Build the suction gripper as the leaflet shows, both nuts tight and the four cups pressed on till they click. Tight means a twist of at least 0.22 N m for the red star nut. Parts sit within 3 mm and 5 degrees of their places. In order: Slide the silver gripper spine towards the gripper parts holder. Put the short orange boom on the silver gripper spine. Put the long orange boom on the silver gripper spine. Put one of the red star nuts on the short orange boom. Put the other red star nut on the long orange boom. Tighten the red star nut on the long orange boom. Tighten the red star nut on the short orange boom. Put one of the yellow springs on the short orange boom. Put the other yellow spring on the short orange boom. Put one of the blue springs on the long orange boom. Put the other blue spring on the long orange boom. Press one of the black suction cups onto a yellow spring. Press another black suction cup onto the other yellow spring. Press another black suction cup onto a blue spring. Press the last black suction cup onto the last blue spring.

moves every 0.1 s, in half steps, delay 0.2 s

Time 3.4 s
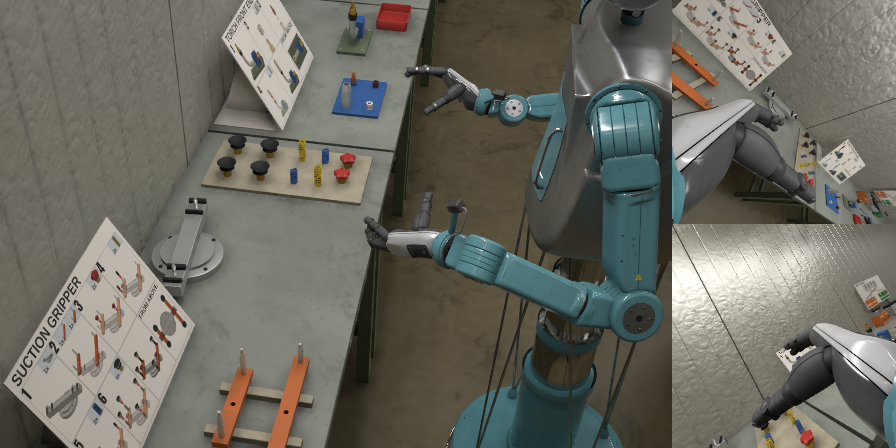C539 R554766706405510470469462587096t515488623i521606624m504606625e676759696 L535751573488505599589456513096t515512623i521394624m504394625e630766527

hold
B504500500
B513500500
B525500501
B537499501
B547499501
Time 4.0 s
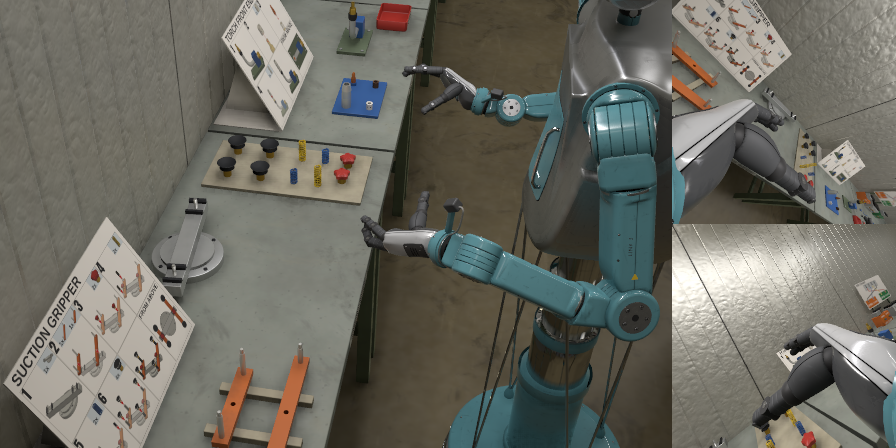C539 R547766707405509470469462587096t515488623i521606624m504606625e671759697 L528751574488505599589456513096t515512623i521394624m504394625e625766528

B555499501
B560499501
B563499502
B563500502
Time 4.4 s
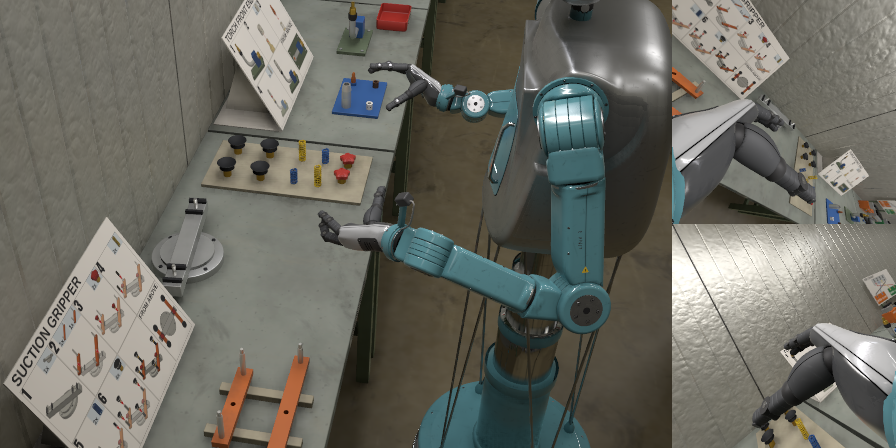C539 R522766712405510470468462587096t515488623i521606624m504606625e647759702 L503751578487505599589456513096t515512623i521394624m504394625e603766533

B560500501
B554499501
B546499501
B537500501
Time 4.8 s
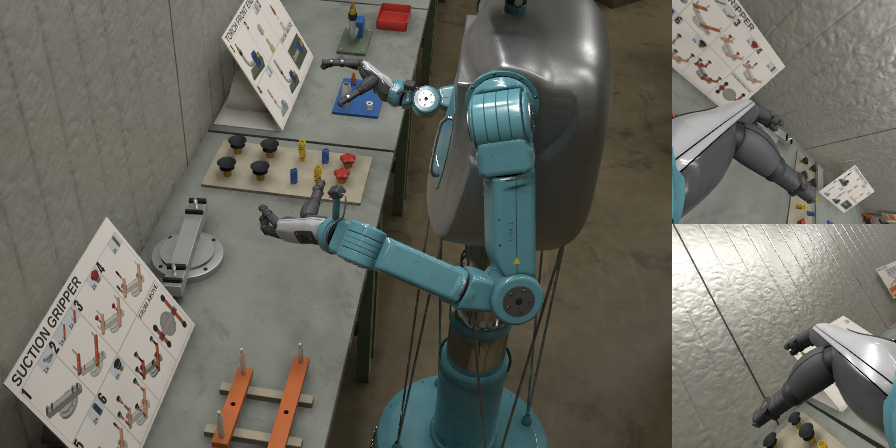C539 R496767716405510469468462587096t515488623i521606624m504606625e621759706 L477751583487505599589456514096t515512623i521394624m504394625e577766537

B526500501
B514500500
hold
hold
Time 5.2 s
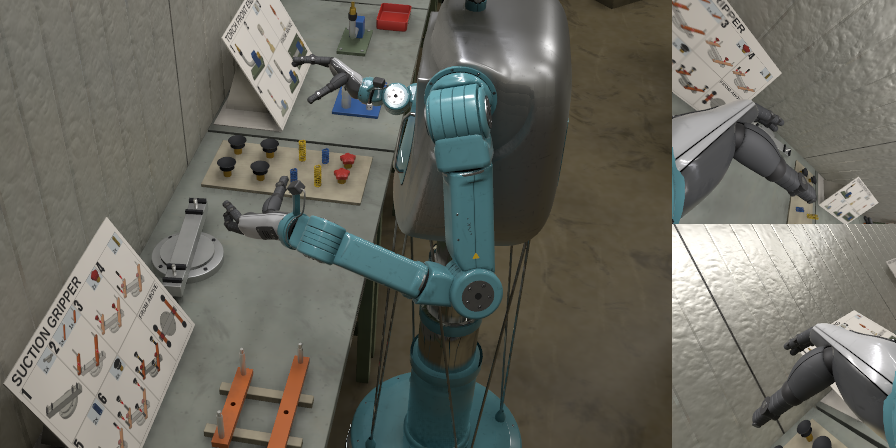C539 R485767718405510469468462587096t515488623i521606624m504606625e608759709 L468751584487505599589456514096t515512623i521394624m504394625e565766539

hold
hold
hold
hold
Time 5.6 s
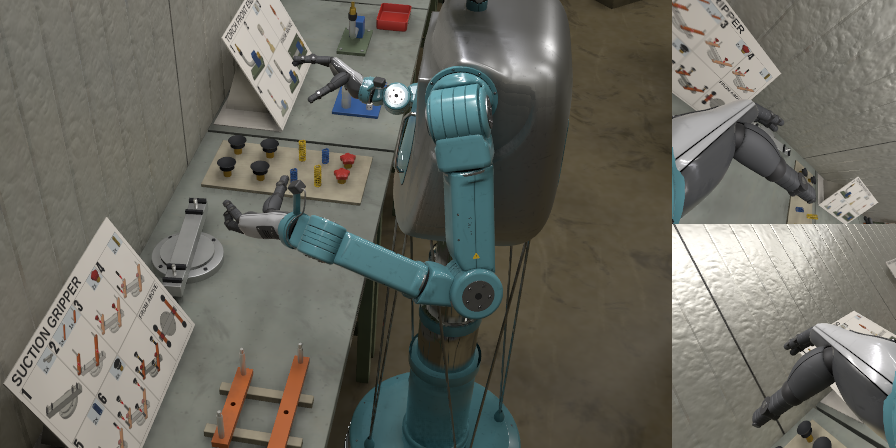C539 R487766718405510469468462587096t515488623i521606624m504606625e609759709 L469751584487505599589456514096t515512623i521394624m504394625e565766539

hold
hold
hold
Li501500500m501500500
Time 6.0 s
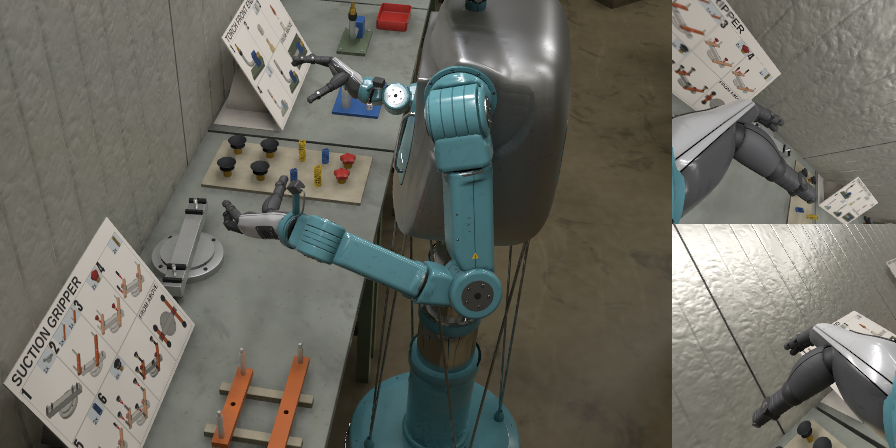C539 R486766718405510469468462587096t515488623i521606624m504606625e609759709 L469751584487505599589456514096t515512623i521394624m504394625e565766539

Li502500500m502500500
Li502500500
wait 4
L483486515492504501500t500498501i501506501m500503500
L465474534482508503500t500492501i500511501m500508500
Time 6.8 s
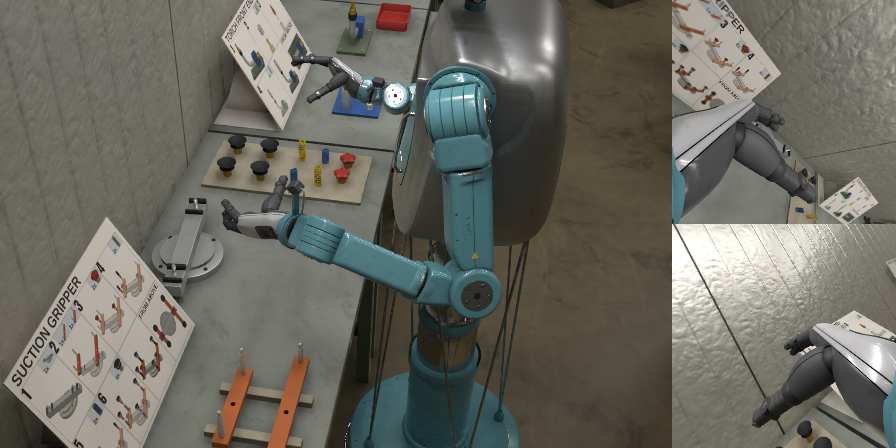C539 R486766718405510469468462587096t515488623i521606624m504606625e609759709 L468751584487505599589456514096t515512623i523394624m506394625e565766539

L446478551472512506500t500488501i500514501m500512500
L434490563467514509500t500487501i500510500m500512500
L428500568467514512500i500504500m500505500
L426510569467514515500i500502500m500505500
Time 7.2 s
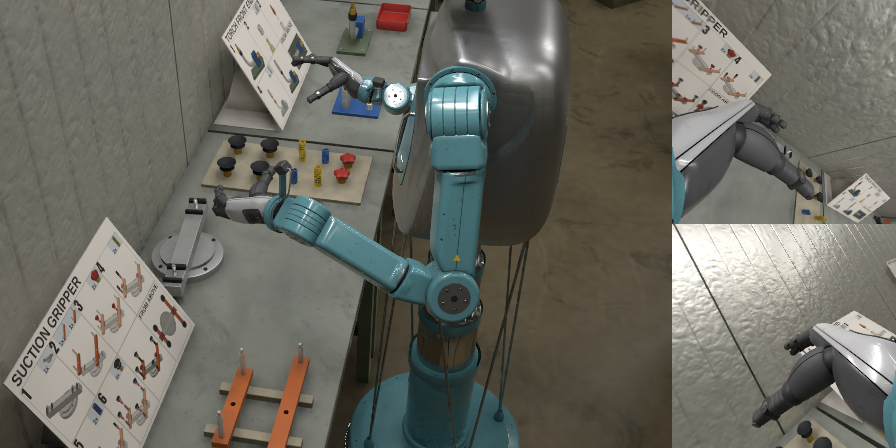C539 R486766718405510469468462587096t515488623i521606624m504606625e609759709 L460747592493519598591461514083t515504624i523408626m506404625e546765537

L430522567466512516500t500502499m500501500
L434534565468512518500t500497501i500506500m500508500
L440548562469510519500t500500499i501500500m501502500
L445558556468510520500t500500499i500499500
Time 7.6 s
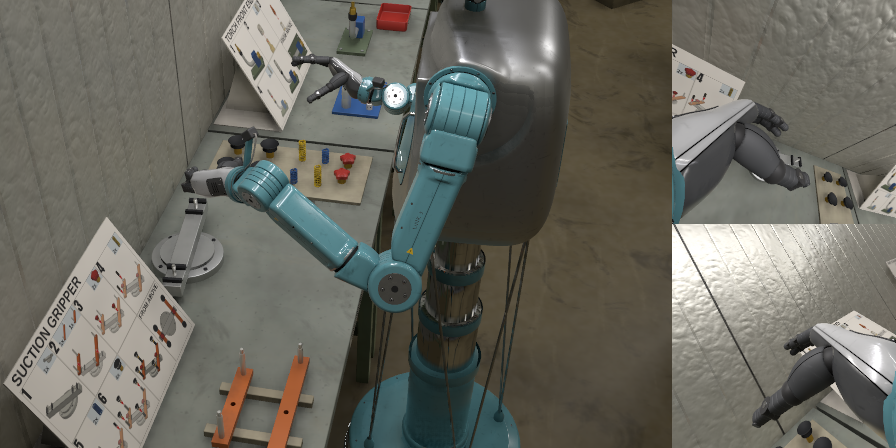C539 R486766718405510469468462587096t515488623i521606624m504606625e609759709 L445751606500542591596474512073t515498625i523411626m506409625e526761542

L455570549468508520500t500501499m500498500
L462578541468508523500t500497500i500502500m500502500
L470586535468508520500t500499500i500499500m500499500
L477590528466508516500i500499500m500499500
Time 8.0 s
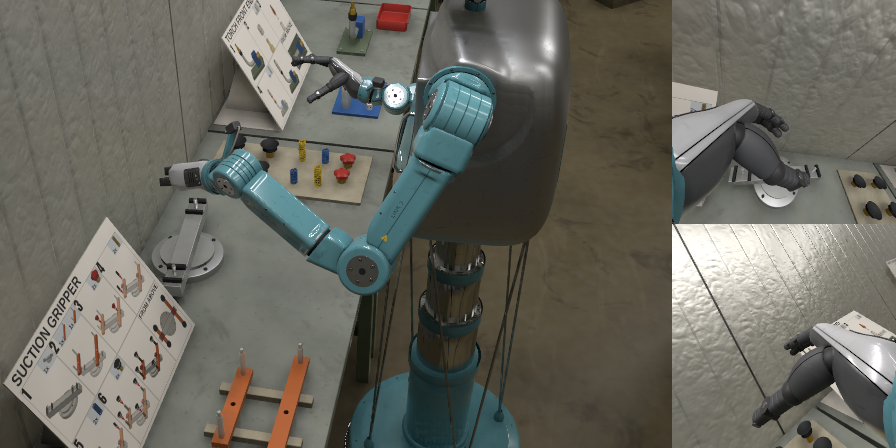C539 R486766718405510469468462587096t515488623i521606624m504606625e609759709 L434765616499562579599490509070t515497624i524411626m506411625e519760549

L484592523464508512500
L488590518464508507500
L492586514465508502500
L494578511467510499500
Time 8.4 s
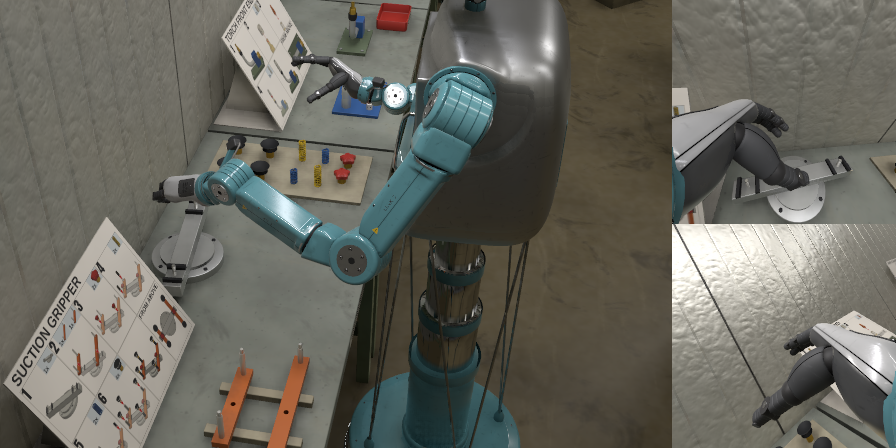C539 R486766718405510469468462587096t515488623i521606624m504606625e609759709 L429784621496579561600502503069t515495625i524411626m506411625e516759555

L498568506468510498500
L497554503474506497500
L500532503486504499500
hold
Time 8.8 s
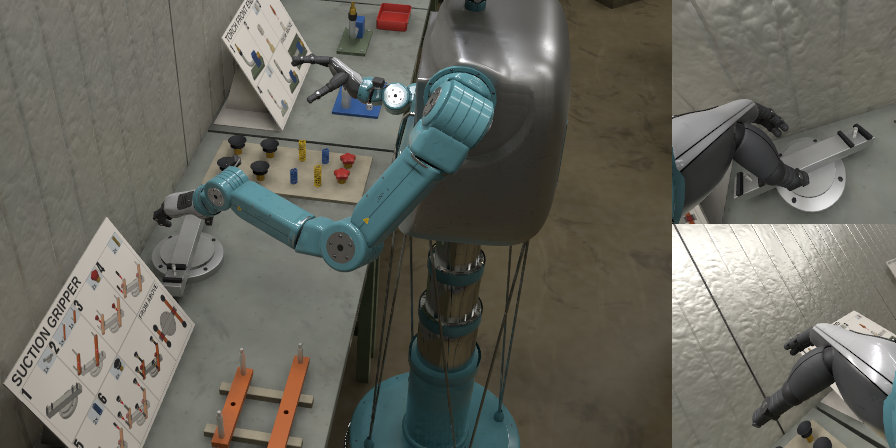C539 R486766718405510469468462587096t515488623i521606624m504606625e609759709 L428801622501591541600501496070t515496625i524411626m506411625e512758561

hold
hold
L491492511
L484488523501500498500
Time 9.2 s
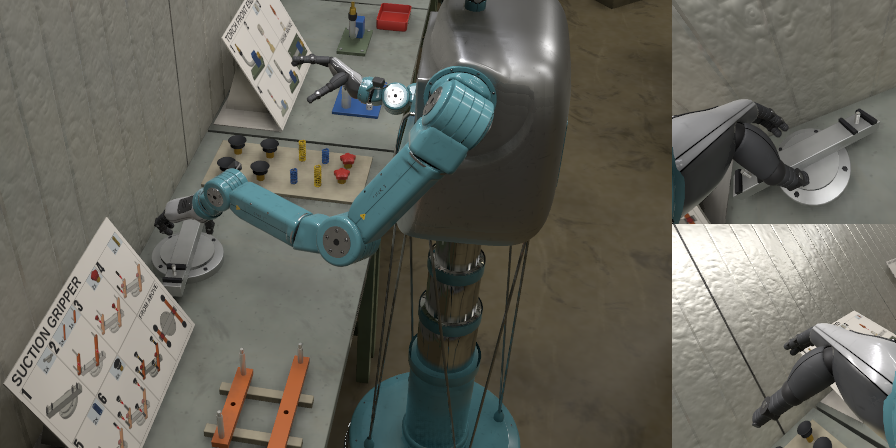C539 R486766718405510469468462587096t515488623i521606624m504606625e609759709 L428803622502593537600501494070t515496625i524411626m506411625e512757561

L481490531501502498500
L483500527
L489502517
hold
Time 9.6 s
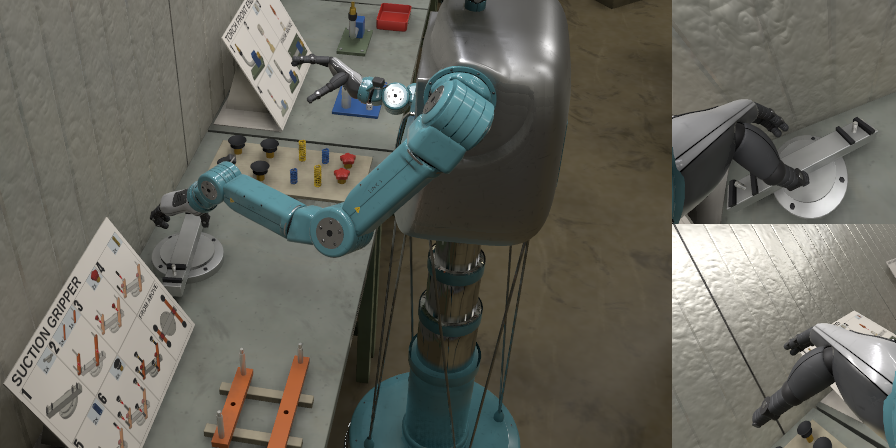C539 R486766718405510469468462587096t515488623i521606624m504606625e609759709 L424802628503593538600500494070t515496625i524411626m506411625e508755567

hold
hold
L499522502
L500544503
L500560503
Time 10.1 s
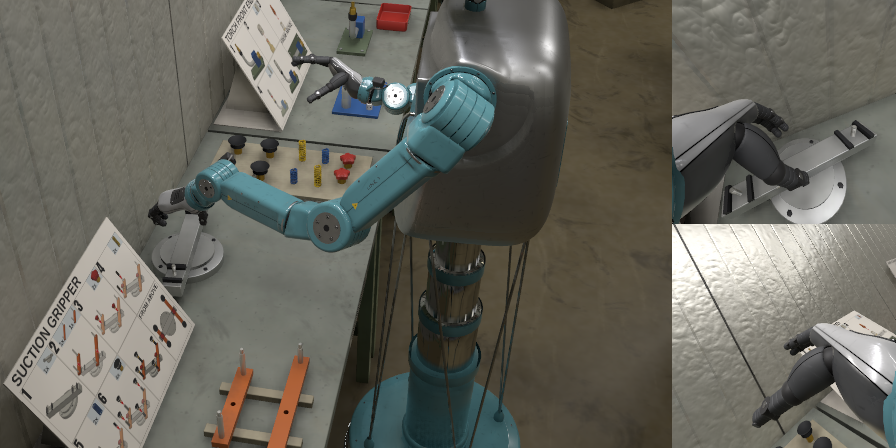C539 R486766718405510469468462587096t515488623i521606624m504606625e609759709 L424802628502592538600500494070t515496625i524411626m506411625e507754568

L500566500
L500558500
L500542500
L500522500
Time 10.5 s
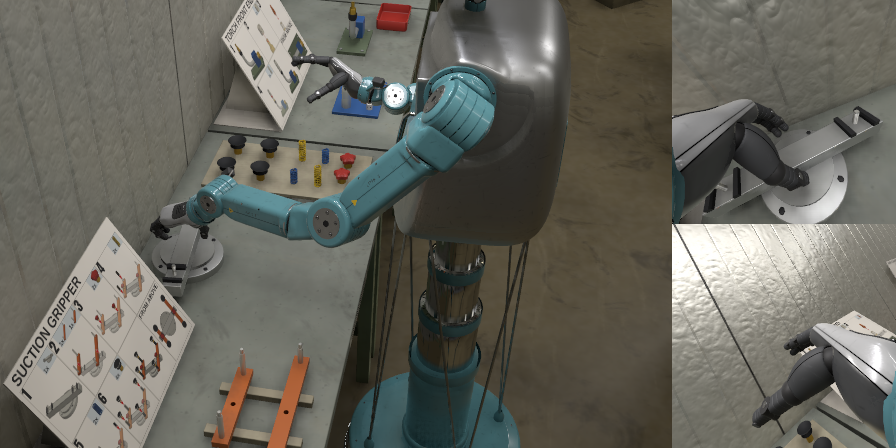C539 R486766718405510469468462587096t515488623i521606624m504606625e609759709 L424817629503592538600500493070t515496625i524411626m506411625e507754572

hold
hold
hold
Lt500495500i500504500m500505500
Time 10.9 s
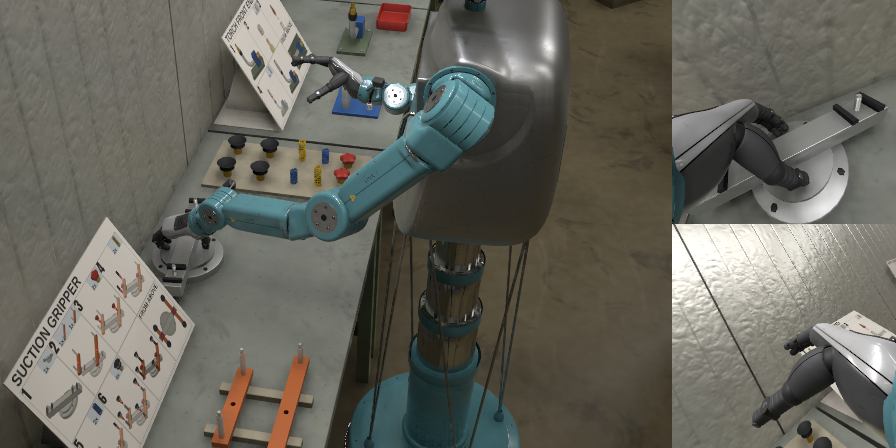C539 R486766718405510469468462587096t515488623i521606624m504606625e609759709 L424819629503592538600500493070t515496625i524411626m506411625e507753574

hold
Li500504500m500505500
Lt500496500i500504500m500505500
Lt500496500i500504500m500505500
Lt500496500i500504500m500505500
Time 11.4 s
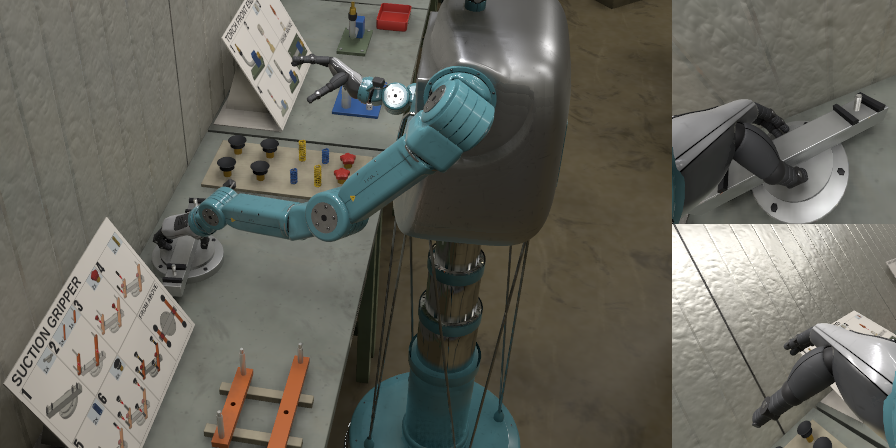C539 R486766718405510469468462587096t515488623i521606624m504606625e609759709 L424819629503592538600500494059t516491625i524416626m506417625e507753574

Lt500496500i500505500m500505500
Lt499496500i500505500m500505500
Lt499496500i500505500m500505500
Lt500496500i500506500m500505500
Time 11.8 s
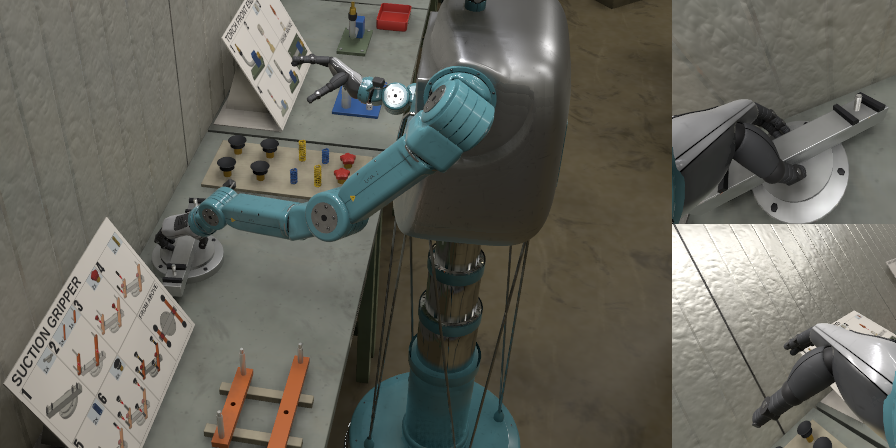C539 R486766718405510469468462587096t515488623i521606624m504606625e609759709 L424819629503592538600500494050t516486625i524421626m506422625e507753574

Lt500496500i500506500m500505500
Lt500496500i500506500m500505500
Lt500496500i500506500m500500499
Lt500495500i500501500m500499500
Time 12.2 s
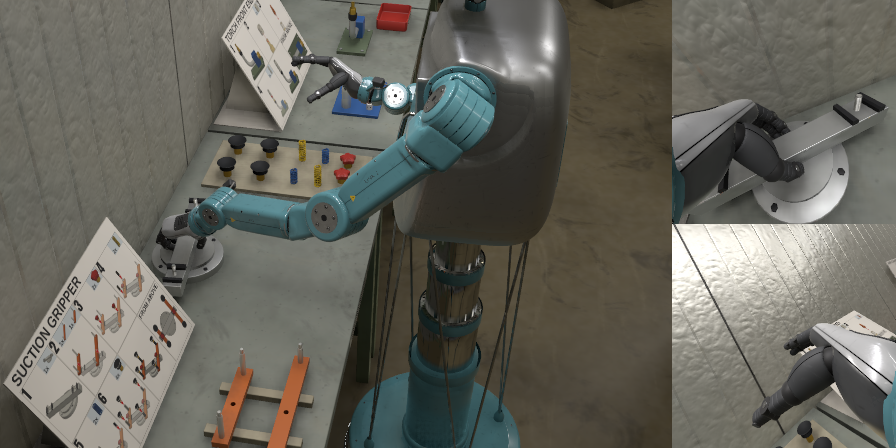C539 R486766718405510469468462587096t515488623i521606624m504606625e609759709 L424819629503592538600500494039t515482625i524427626m506427626e507753574

Lt500493499i500505499m500505499
Lt502478495i499512497m500513497
Lt503466488i498520494m499519493
Lt504463486i497521493m499519492
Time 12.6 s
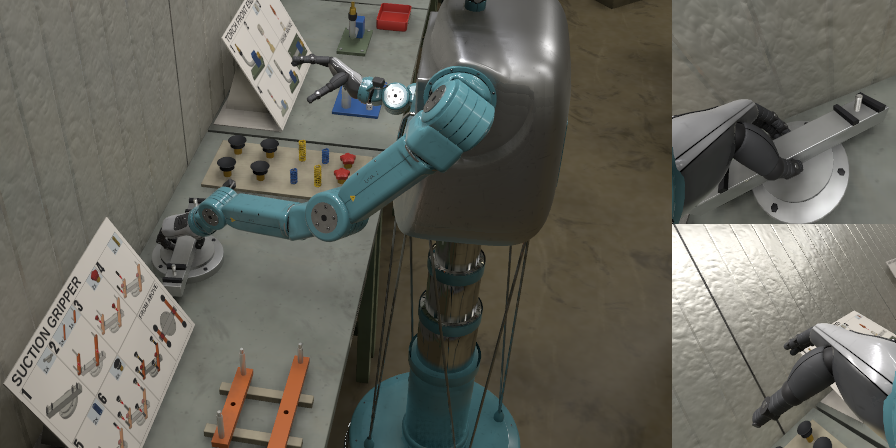C539 R486766718405510469468462587096t515488623i521606624m504606625e609759709 L424819629503592538600500494034t515479624i524429626m507429626e507753574

L507500501t504462485i497522493m499521492
L519498505
L532498511t504463486
L544498515i497523493
L552498519
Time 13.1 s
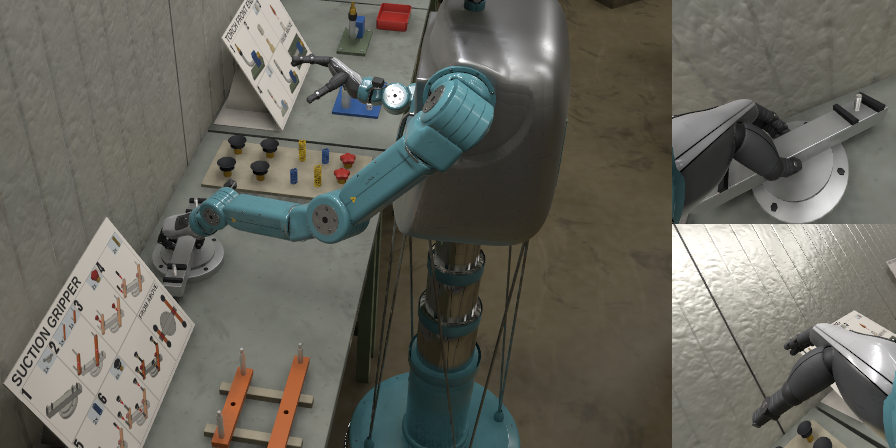C539 R486767718405510469468462587096t515488623i521606624m504606625e609759709 L426819629502593538600500494033t515477624i524429626m507429626e509756572

L558498521
L562498525
L567498526
L568498527
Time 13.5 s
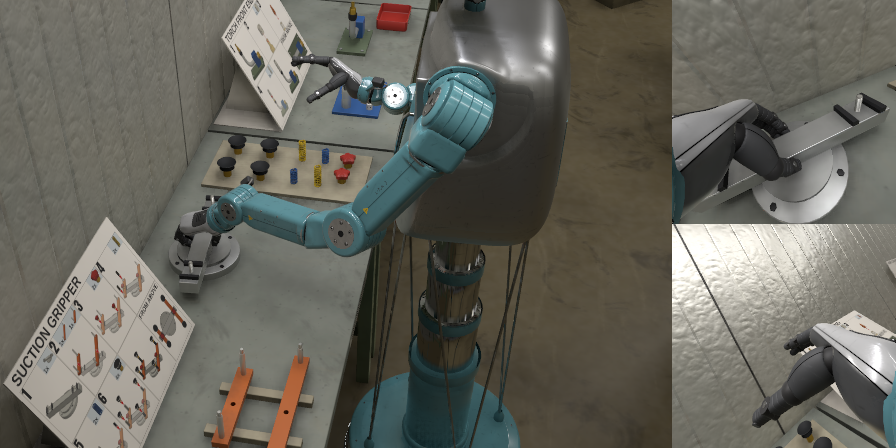C539 R486766718405510469468462587096t515488623i521606624m504606625e609759709 L437819633502593538600500494033t514477624i523429626m507429626e518762570

L567498526500500500500e543520491
L567498526e534514484
L568498524e534514486
L568498524501500498500e541514494
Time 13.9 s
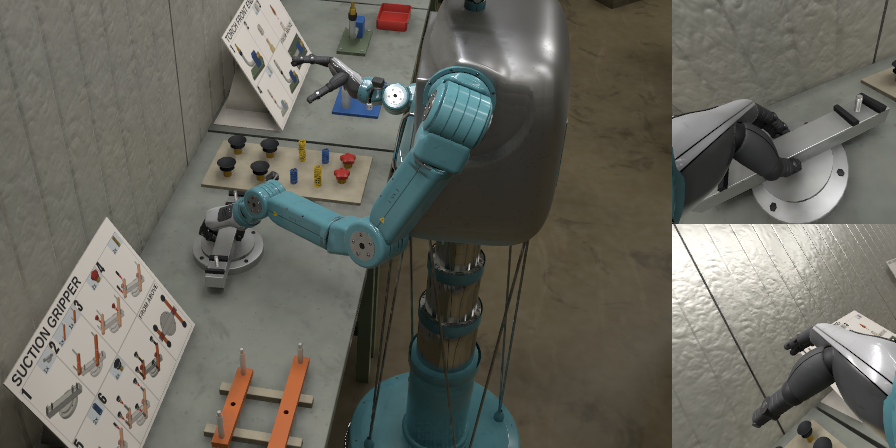C539 R486766718405510469468462587096t515488623i521606624m504606625e609759709 L450819638502593537600500494033t514477624i523429626m507428626e527766569

L566498523e540514499
L561498523e529510493
L555498521e520506491
L547498518e521506496
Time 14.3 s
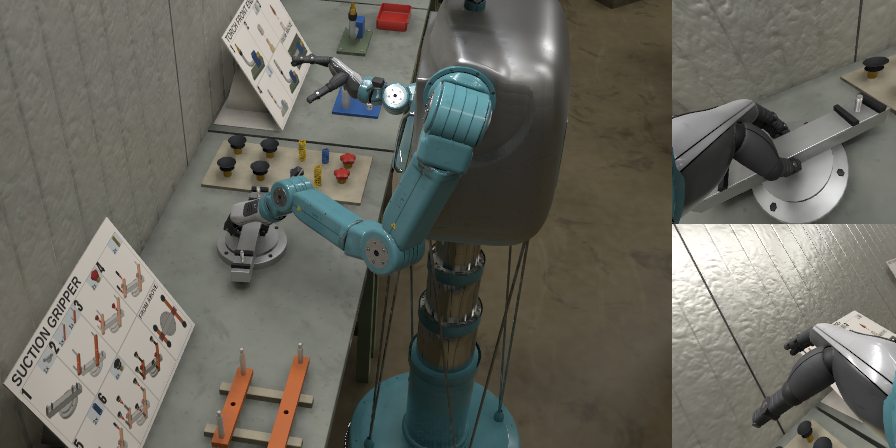C539 R486767718405510469468462587096t515488623i521606624m504606625e609759709 L462819642502593537600500495033t514477624i523429626m507429626e535769567

L540498514501498498500e523506500
L527498511t506464486i498523493m498522491e516504503
L512500507e506500502
L503500503e502500501
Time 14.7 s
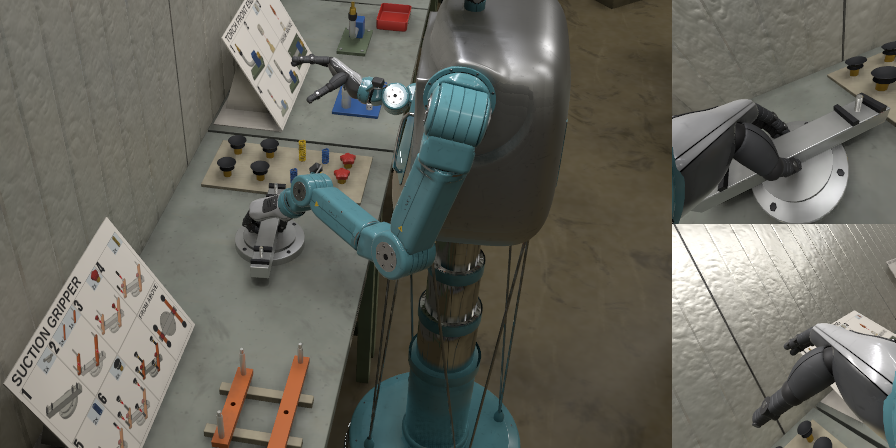C539 R486766718405510469468462587096t515488623i521606624m504606625e609759709 L470819645502593538600500496033t514477624i523429626m507429626e539770567

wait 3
Lt503480495i499512497m500511496
Lt499500500i500501500m500501500
Lt500501500i500499500m500499500
Lt500501500i500498500m500499500
Lt501501500i500498500m500498500
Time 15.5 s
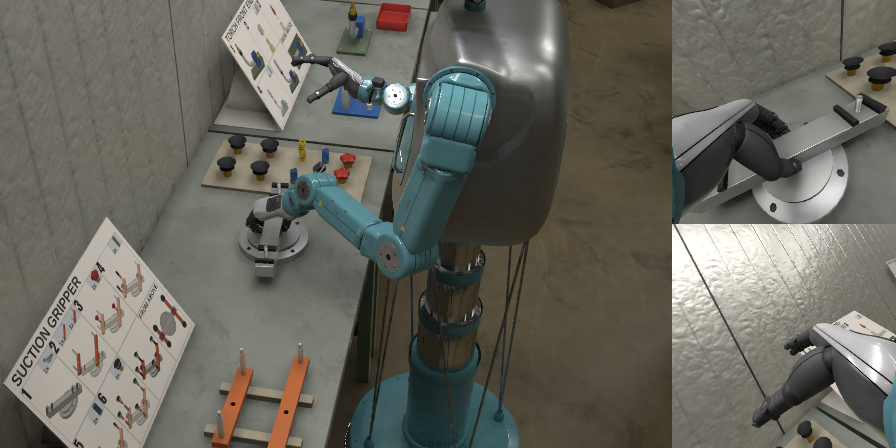C539 R486766718405510469468462587096t515488623i521606624m504606625e609759709 L471819645502593538600500495036t514479624i524428626m505428626e539770567

L502494501t501502500i500498500m500498500
L498472499t501508499i500493499m500492499
L496448492497496500500t501512500i500486499m501486499e486496489
L487430474494484501500t501509500i500491499m501490499e466490475
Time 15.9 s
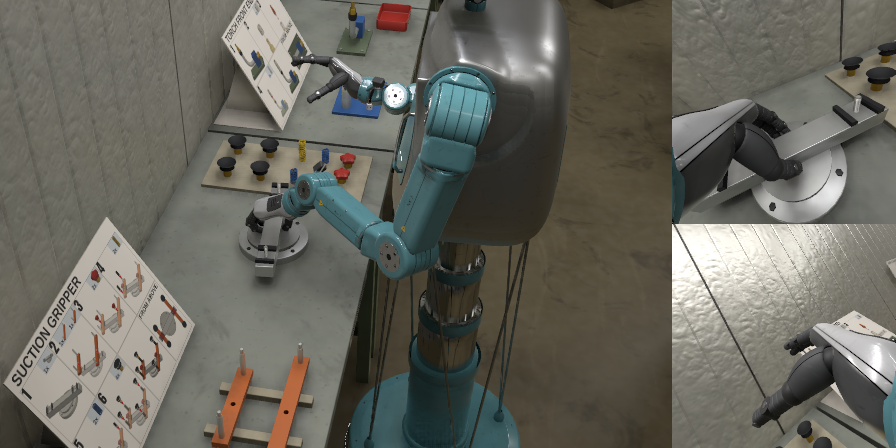C539 R486766718405510469468462587096t515488623i521606624m504606625e609759709 L471818645502593538600500495041t514481624i524425626m505424626e539770567

L480424458493476499500i500496500m501497500e461490471
L474430440493472499500t500501500e465490470
L472440426491472498500e475490470
L471452415491474498500i500501500e485492467
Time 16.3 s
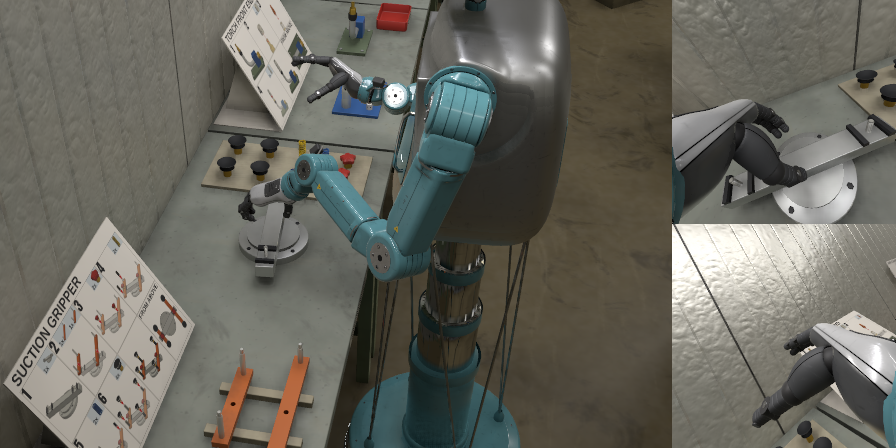C539 R486766718405510469468462587096t515488623i521606624m504606625e609759709 L467802637497594534599500511061t515491624i524415625m506415625e532768561

L472460408491474498500e492494465
L475470403491478498500e497492459
L478476403491480498500e499490453
L481482400491484498500
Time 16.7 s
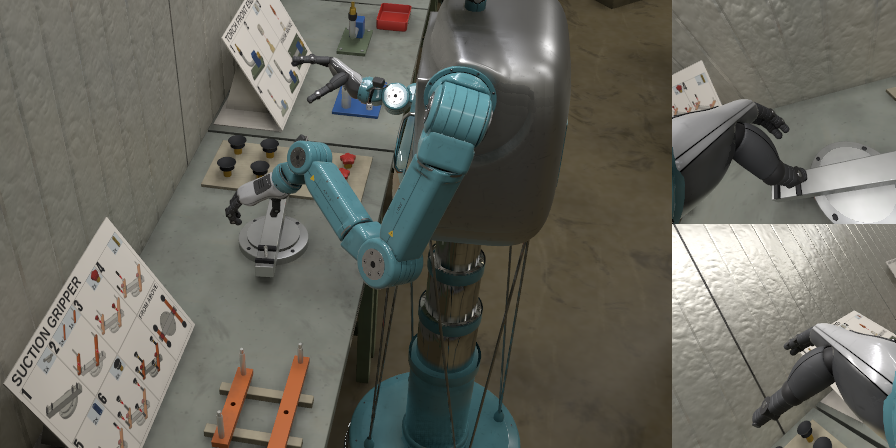C539 R486766718405510469468462587096t515488623i521606624m504606625e609759709 L462793617492596527596500528061t515491624i524415625m506415625e530766553

L484486399491488495500
L486488399491492495500
L488490398491496498500
L492496396491500498500e513472423
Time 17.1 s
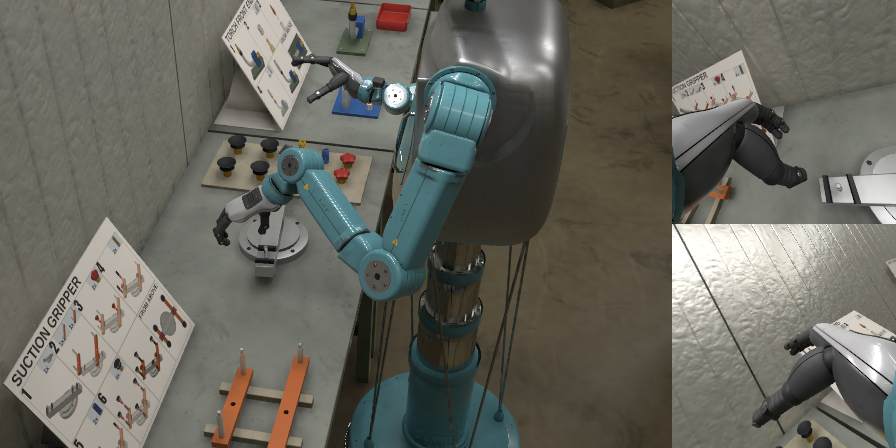C539 R486766718405510469468462587096t515488623i521606624m504606625e609759709 L459790598492597522593499537061t515491624i524416625m506415625e531763541

L493498397493502497500e513464420
L493500397493506497500
L493502397491512498500
L496506397491516498500
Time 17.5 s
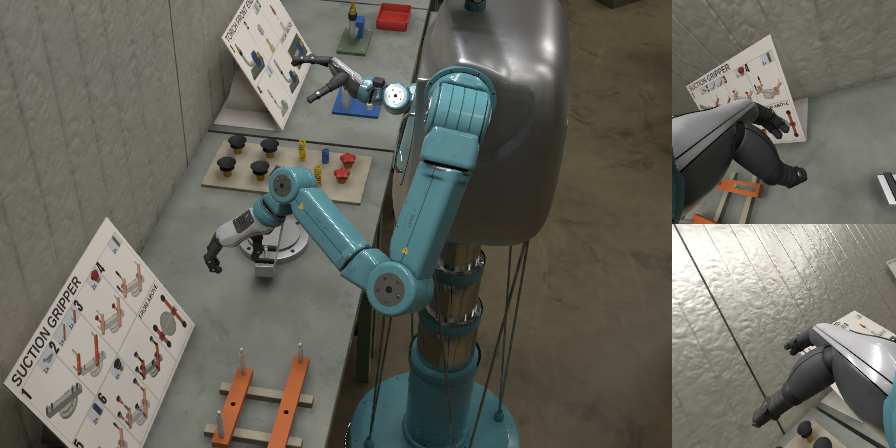C539 R486766718405510469468462587096t515488623i521606624m504606625e609759709 L457789576494599516593499537061t515491624i524416625m506415625e535756525

L498510398493518497500
L498514398493522499500
L499520399493526499500
L503528400491528498500
